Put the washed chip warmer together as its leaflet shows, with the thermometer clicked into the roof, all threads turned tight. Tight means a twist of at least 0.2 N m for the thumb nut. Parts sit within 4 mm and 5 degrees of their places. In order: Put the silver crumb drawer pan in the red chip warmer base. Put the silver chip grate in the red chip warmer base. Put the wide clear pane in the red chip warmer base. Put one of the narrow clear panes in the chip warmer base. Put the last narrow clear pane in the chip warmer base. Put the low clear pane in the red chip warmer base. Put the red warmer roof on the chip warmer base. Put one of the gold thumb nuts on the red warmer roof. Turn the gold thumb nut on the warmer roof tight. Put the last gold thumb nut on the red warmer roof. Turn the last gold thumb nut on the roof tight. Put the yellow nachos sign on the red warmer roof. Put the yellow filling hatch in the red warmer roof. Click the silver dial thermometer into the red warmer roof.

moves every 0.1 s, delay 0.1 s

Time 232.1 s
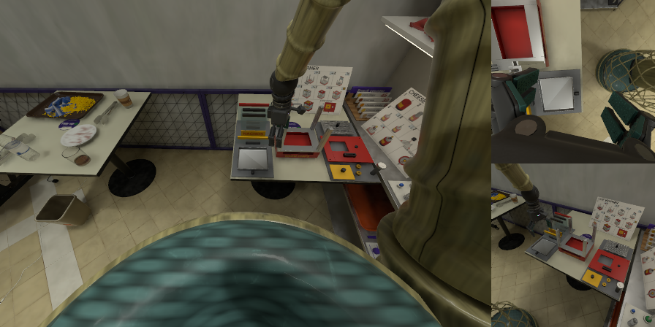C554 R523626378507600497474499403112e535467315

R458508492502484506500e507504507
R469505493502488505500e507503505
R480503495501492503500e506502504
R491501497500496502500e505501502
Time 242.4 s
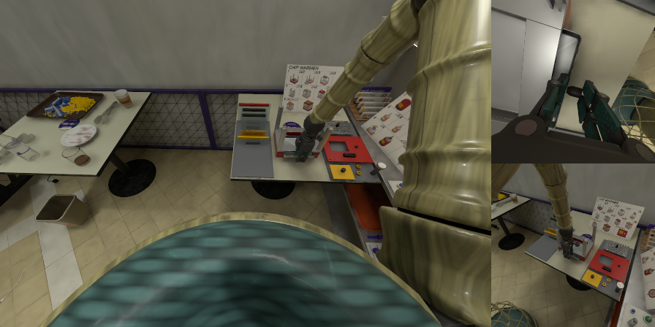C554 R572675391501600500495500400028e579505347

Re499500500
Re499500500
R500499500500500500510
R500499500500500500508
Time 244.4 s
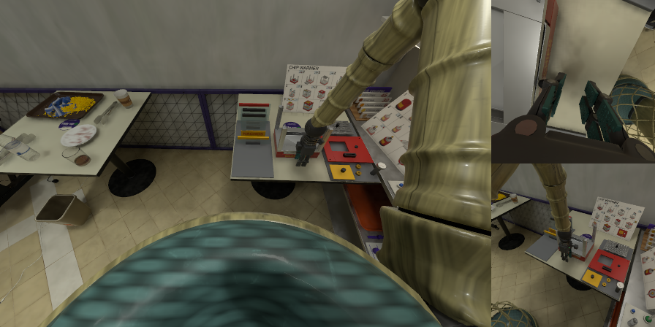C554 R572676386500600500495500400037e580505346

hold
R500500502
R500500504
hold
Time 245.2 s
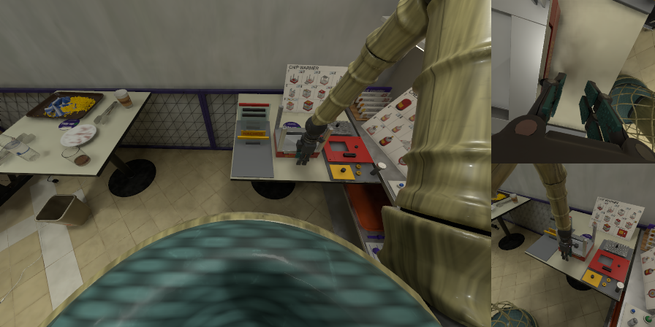C554 R572667387500600500495500400037e581500343

R500448500500500500503
R501445502
R504446504
R510448510
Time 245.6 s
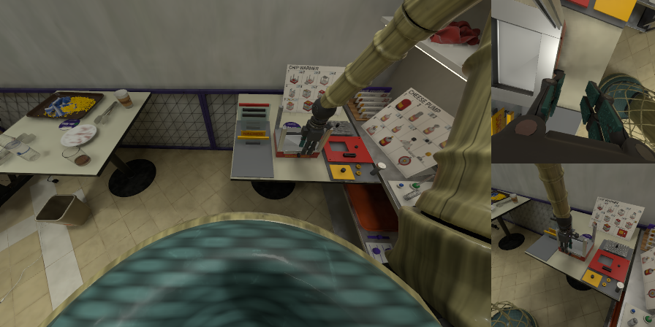C554 R573647388500600500495500400040e585484329

R516451516
R523459523
R530468529e519498489
R535478534e519507497
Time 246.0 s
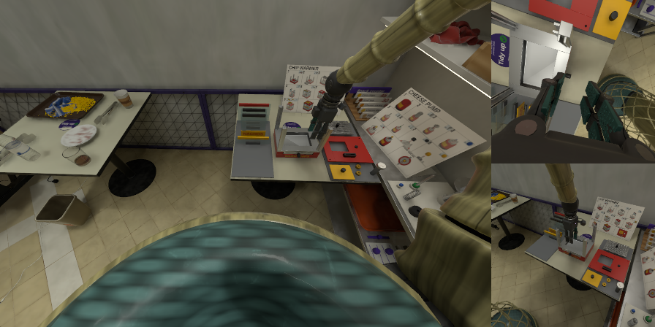C554 R583628397500600500495500400040e594479320

R537486537e521514504
R539494538e522520510
R540500538e520524513
R539506537
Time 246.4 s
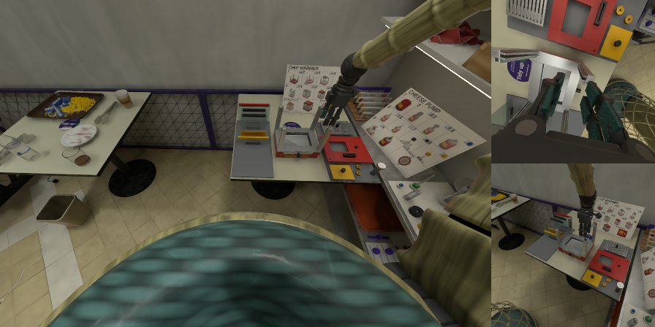C554 R600625412499600499495499400040e603487323

R538509537
R538512537
R538515537
R537518536
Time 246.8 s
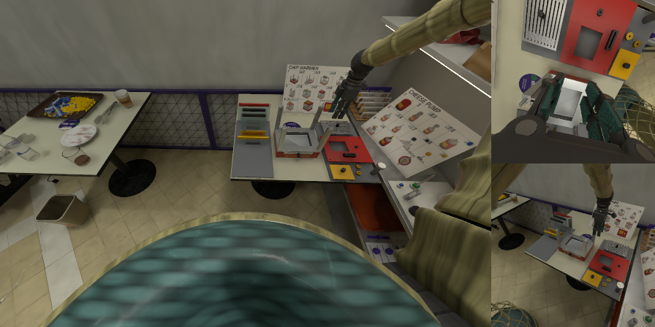C554 R619630430499600499495499400040e610502331

R537520535
R536522535
R535524534
R534528533
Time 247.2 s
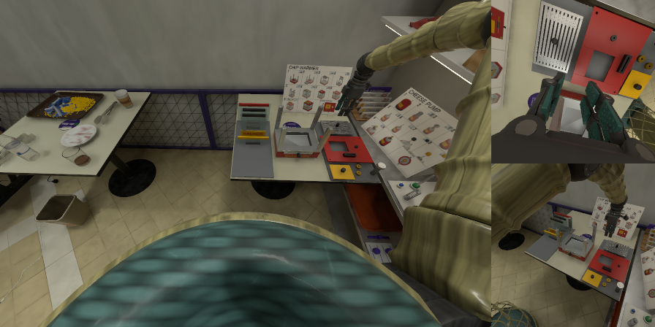C554 R633639442500600499495499400040e614521340

R532531532
R530534530
R526536527
R517535518
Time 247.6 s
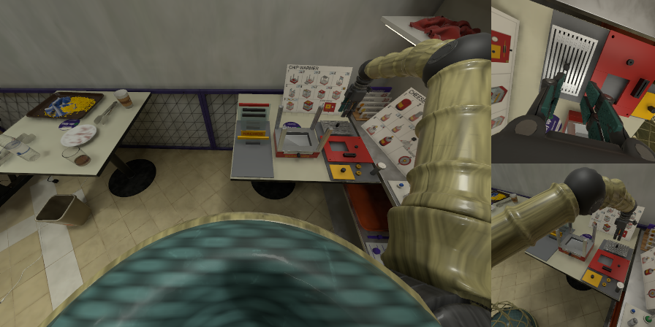C554 R647652455499600499495499400040e614548350

R508530509
R501517504
hold
hold
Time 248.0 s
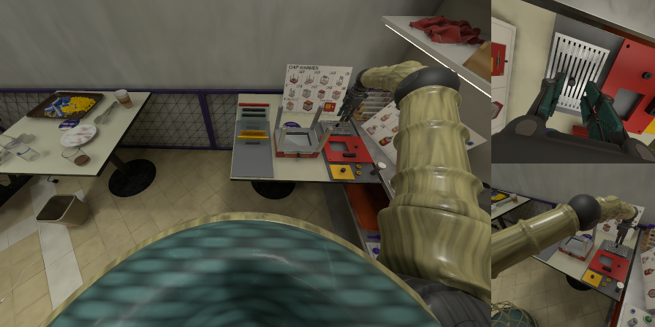C554 R649661457500600499495499400040e612558352

hold
hold
hold
hold
hold
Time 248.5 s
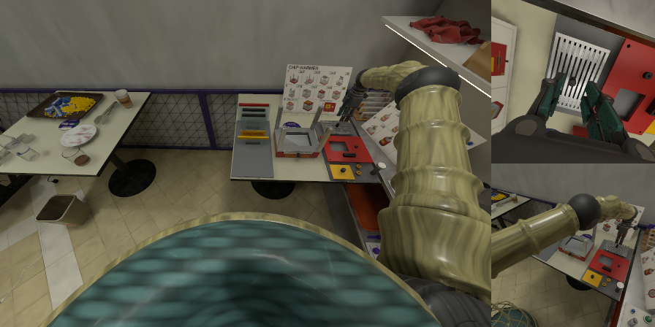C554 R649661457500600500495500400040e613558352

R498499499
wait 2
R500499500
hold
R499507500
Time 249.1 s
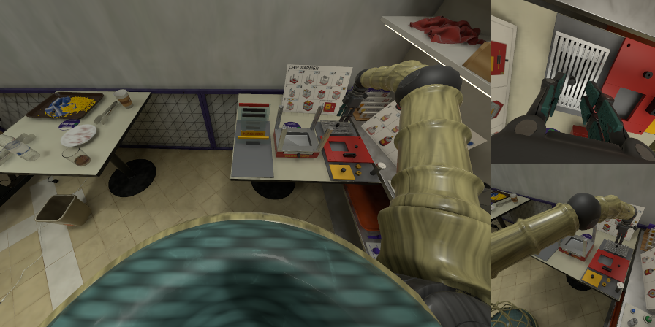C554 R649661457500600500495500400040e613558352

R498521500500501500500
R498531500
R499533501
R499526501501501500500
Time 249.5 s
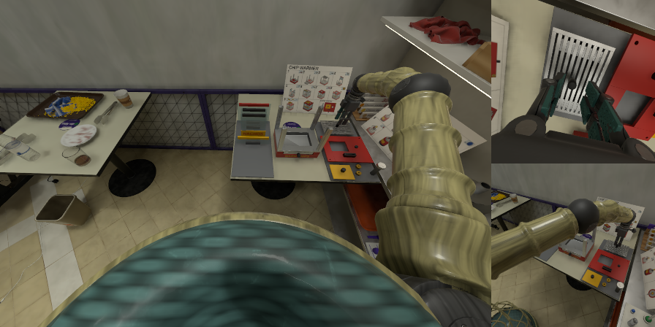C554 R648670457500600499494499400040e611567353

R499518500
R499509499
hold
hold
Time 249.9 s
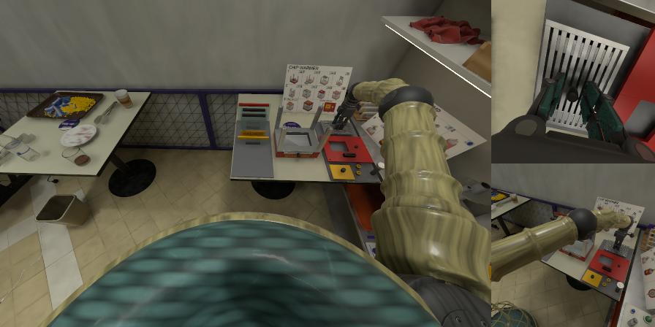C554 R648678457500600500493500400040e611571354

R499499500
R499499500500500500460
hold
hold
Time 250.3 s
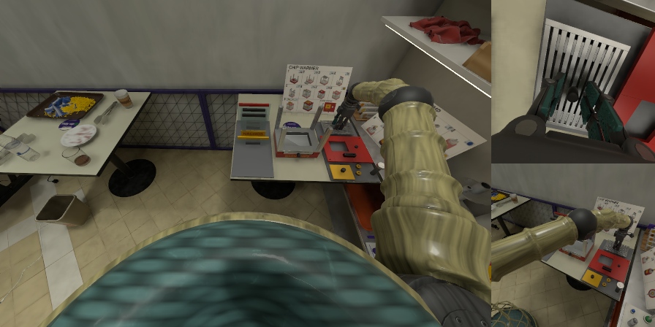C554 R648678458500600500493500400026e611571354

hold
hold
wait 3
R499485500
R499469500
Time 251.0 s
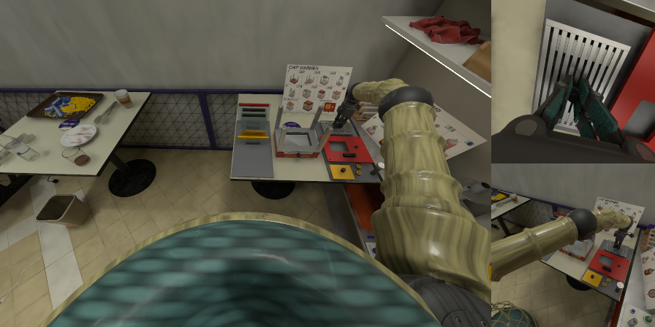C554 R648677457500600500493500400014e611570354

R499452500
R499444498
R498441499
R496443498
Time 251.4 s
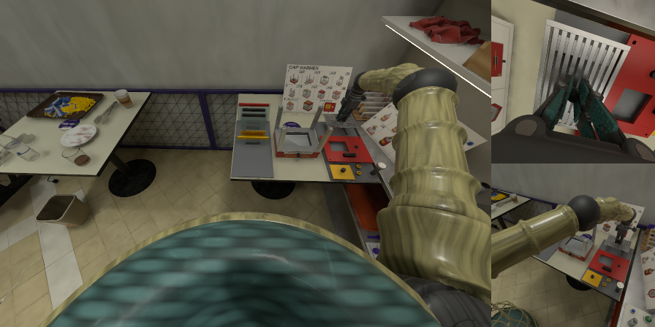C554 R648658457500600501493501400014e613552351

R491445496
R485446493
R478449490
R471452487500499500500
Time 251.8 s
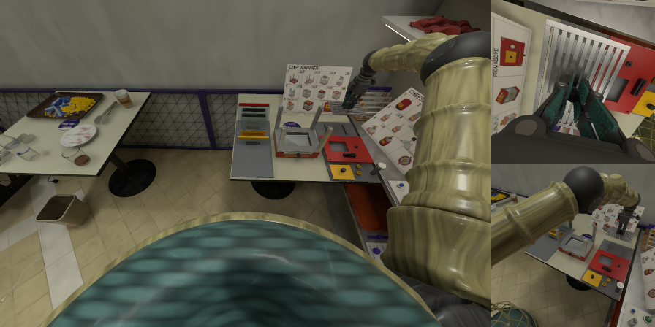C554 R642633455500600501493501400014e612532346

R465458484
R461464482
R456470480
R453475479499499500500
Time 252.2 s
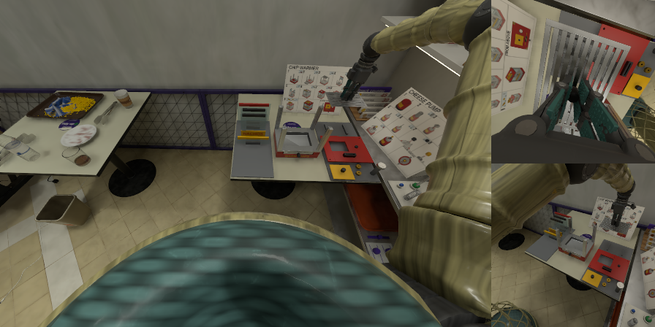C554 R629619449500600501494501400014e608511338

R451481478
R450487478e486470487
R449492477
R449496477
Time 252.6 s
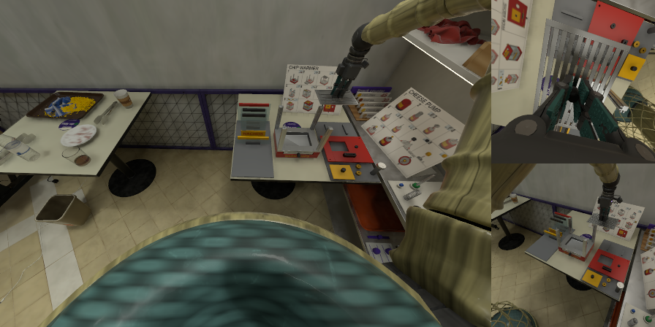C554 R605612439500600501494501400014e602497332

R449501477
R449506477
R451512478
R455519480499499500500
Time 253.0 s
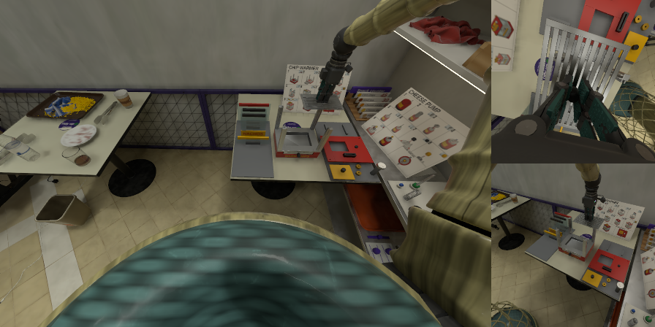C554 R586614431500600501494501400014e592489330

R467531484
R478542489
R490550495500500501500
R497552499
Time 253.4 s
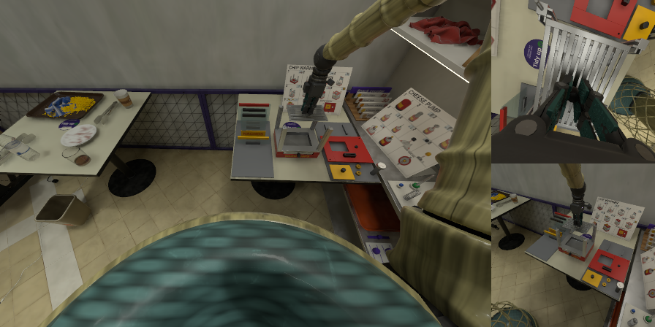C554 R573629425500600500495500400014e587494337

R500552500
R500551499
R500544499
R500535500
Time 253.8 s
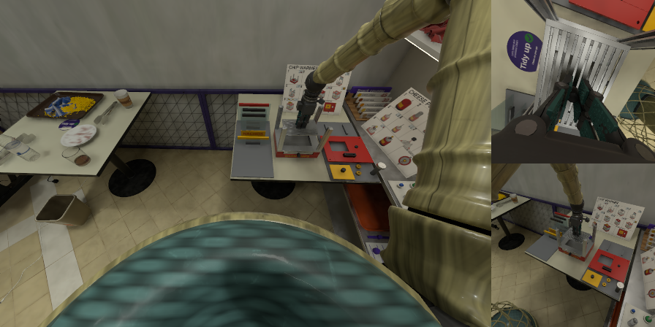C554 R573654425500600500495500400014e586507346

R500523500
R500514499
R500508500
R500506499
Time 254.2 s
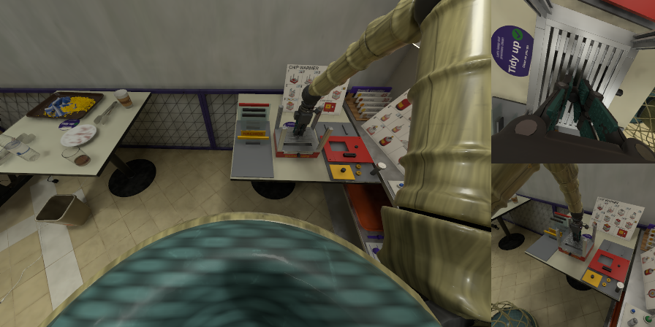C554 R573662425500600500495500400014e585512349

R500503500
hold
hold
hold
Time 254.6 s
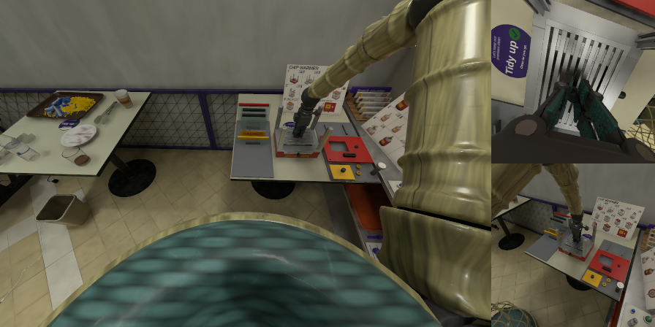C554 R573664425500600500495500400014e585513349

hold
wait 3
R500500497500500498500
R501502496500500495500
R500504497
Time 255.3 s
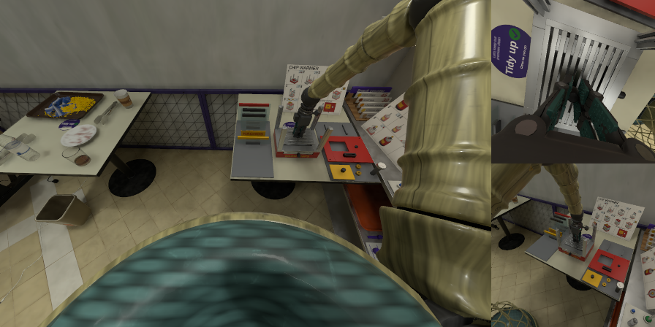C554 R573664424502600500495500400014e582512350

R498504498500500498500
R498503499500500500500
R497502500500500501500
R498502500500500503500
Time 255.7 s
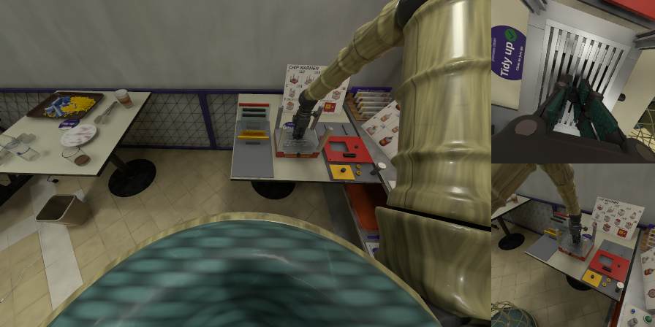C554 R573666424504600500495500400014e580513351

R500503499500500504500
hold
hold
hold
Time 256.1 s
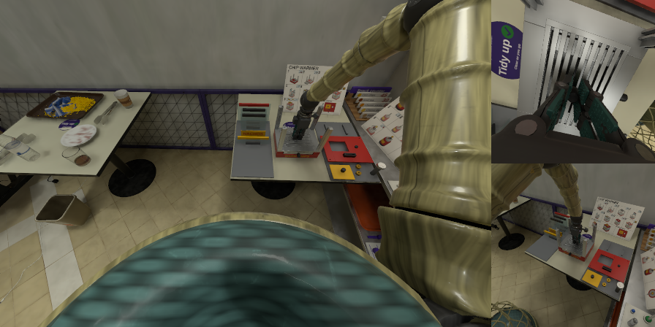C554 R573668424500600500495500400014e584515351

R499498500
R500500500500500500522
hold
hold
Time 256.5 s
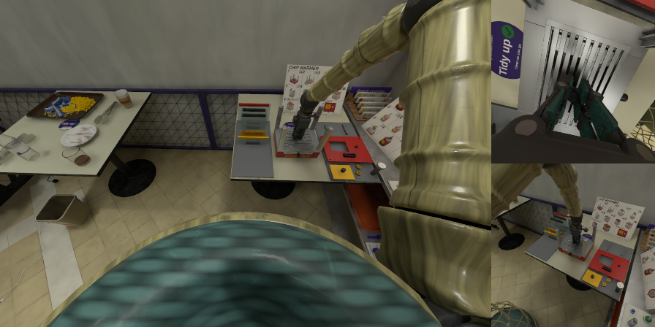C554 R573668424500600500495500400022e584515351

hold
hold
hold
hold
hold
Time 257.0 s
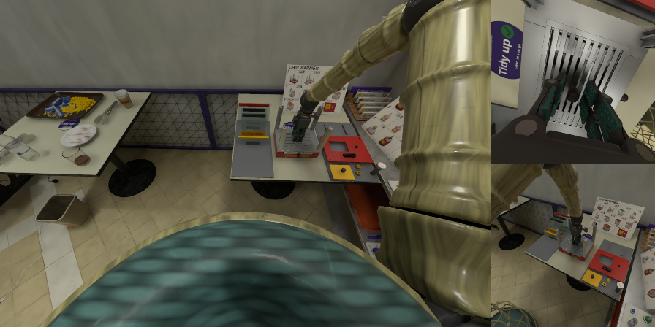C554 R573668424500600500495500400036e585515351

hold
R500500499
hold
R500500500
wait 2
R500485500
R500469500500500500497
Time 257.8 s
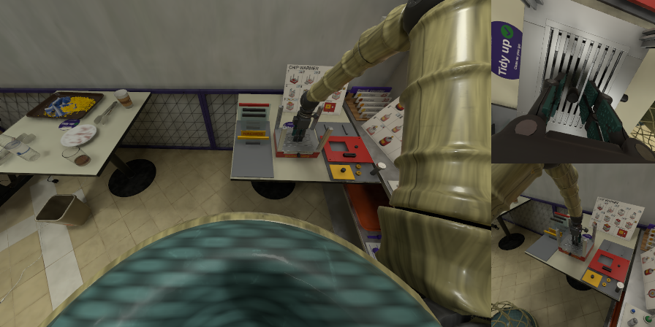C554 R573668424500600500495500400036e585514350

R498454501
R496449502
R492447508
R487449513500500500500
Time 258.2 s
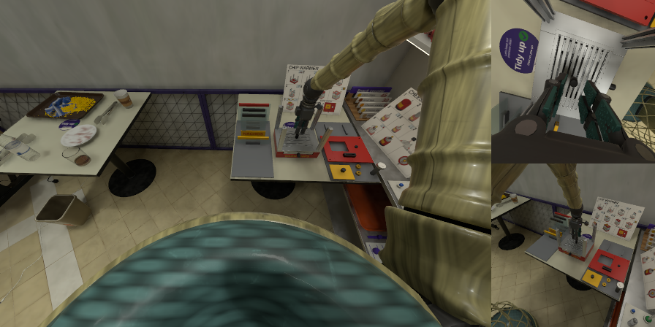C554 R572648425500600500495500400033e585501343

R481453519
R475458523
R470466528500500500500
R466472532501500500500
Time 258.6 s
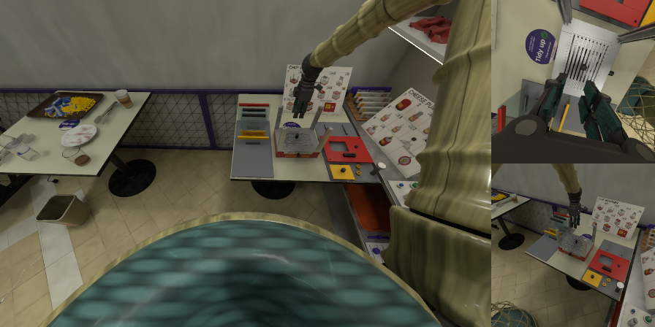C554 R562627435500600501495501400033e579496341

R464479535
R462485536
R461492537501500500500
R460497537
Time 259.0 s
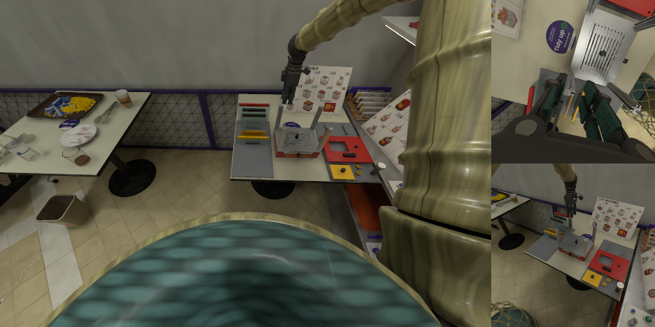C554 R548620449500600501495501400033e567503348

R461502537501501500500
R461507537502501500500
R463516536
R467522532
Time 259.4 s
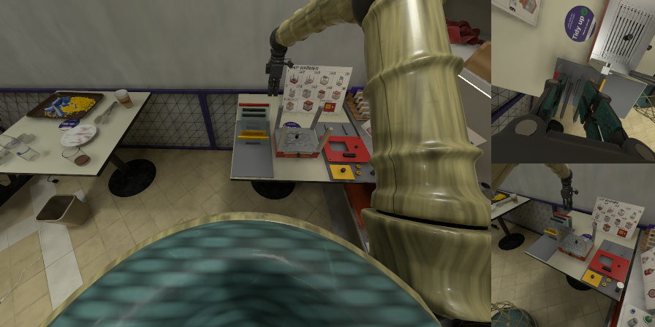C554 R531621465500600502495502400033e554518357

R479527521
R490526510
R498516503
hold
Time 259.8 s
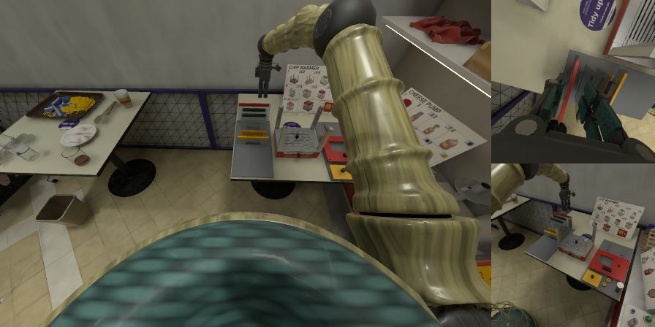C554 R523632473500600503494503400033e548531362

R500500500
hold
hold
hold
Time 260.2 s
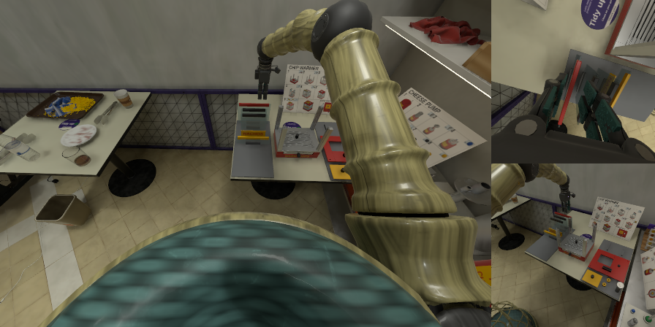C554 R523632473500600503494503400033e548531362

hold
hold
R497513500
R495527501499500501500
R495534501
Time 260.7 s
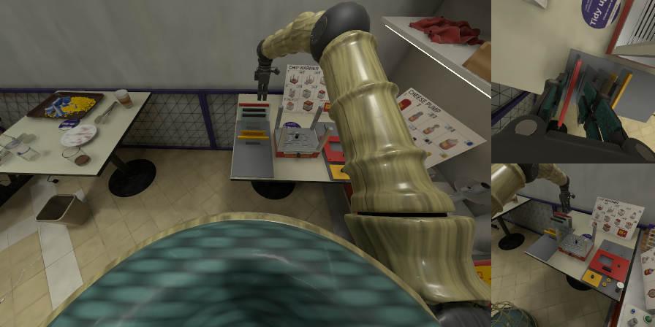C554 R522638474500600503494503400033e547535364

R497531501499500500500
R498522499
R499514499
hold
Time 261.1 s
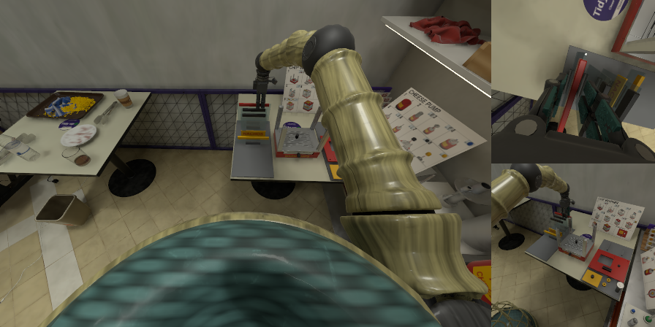C554 R522648474500600501494501400033e546542365

R500502500
hold
R500500499500500500467
hold
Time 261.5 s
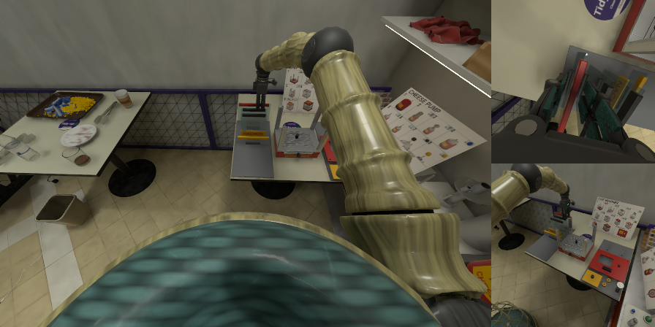C554 R522649474500600502494502400019e546542365

hold
hold
hold
hold
R500485500
